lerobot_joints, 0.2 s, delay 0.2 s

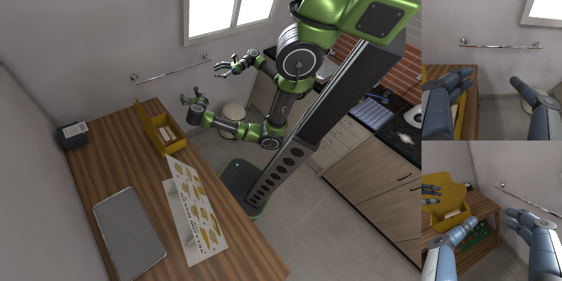R joints 11 -15 112 76 -90 20, 491 -93 1127, 77 56 -31, 59 -81 0, 50, tips 0 -34 145, 12 33 147, -12 33 146. L joints 21 -14 112 73 -93 21, 499 163 1109, 82 -44 -37, -47 -88 0, 64, tips 0 41 145, 12 -40 146, -12 -40 147. Torso joints 816. Base. Camera 22 808 1834, 25 -53 -81, -83 -55 11
{"right_j1.pos": 11.2, "right_j2.pos": -14.6, "right_j3.pos": 112.4, "right_j4.pos": 76.3, "right_j5.pos": -90.5, "right_j6.pos": 19.6, "right_grip.pos": 39, "right_thumb_x.pos": 0.0, "right_thumb_y.pos": -34.0, "right_thumb_z.pos": 145.4, "right_index_x.pos": 11.5, "right_index_y.pos": 32.7, "right_index_z.pos": 146.8, "right_middle_x.pos": -11.5, "right_middle_y.pos": 32.8, "right_middle_z.pos": 146.3, "left_j1.pos": 20.5, "left_j2.pos": -14.4, "left_j3.pos": 112.0, "left_j4.pos": 73.4, "left_j5.pos": -92.8, "left_j6.pos": 21.4, "left_grip.pos": 51, "left_thumb_x.pos": 0.0, "left_thumb_y.pos": 41.0, "left_thumb_z.pos": 145.3, "left_index_x.pos": 11.5, "left_index_y.pos": -39.9, "left_index_z.pos": 146.4, "left_middle_x.pos": -11.5, "left_middle_y.pos": -39.8, "left_middle_z.pos": 146.9, "t1.pos": 816.1, "forward.pos": 0.0, "left.pos": 0.0, "turn_left.pos": 0.0}

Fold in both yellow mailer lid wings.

{"right_j1.pos": 11.2, "right_j2.pos": -14.5, "right_j3.pos": 112.3, "right_j4.pos": 76.3, "right_j5.pos": -90.5, "right_j6.pos": 19.6, "right_grip.pos": 39, "right_thumb_x.pos": 0.0, "right_thumb_y.pos": -34.1, "right_thumb_z.pos": 145.4, "right_index_x.pos": 11.5, "right_index_y.pos": 33.0, "right_index_z.pos": 146.8, "right_middle_x.pos": -11.5, "right_middle_y.pos": 32.8, "right_middle_z.pos": 146.3, "left_j1.pos": 20.4, "left_j2.pos": -14.4, "left_j3.pos": 111.9, "left_j4.pos": 73.4, "left_j5.pos": -92.7, "left_j6.pos": 21.5, "left_grip.pos": 51, "left_thumb_x.pos": 0.0, "left_thumb_y.pos": 41.4, "left_thumb_z.pos": 145.3, "left_index_x.pos": 11.5, "left_index_y.pos": -40.2, "left_index_z.pos": 146.5, "left_middle_x.pos": -11.5, "left_middle_y.pos": -40.6, "left_middle_z.pos": 146.9, "t1.pos": 816.1, "forward.pos": 42.5, "left.pos": -71.1, "turn_left.pos": 13.4}
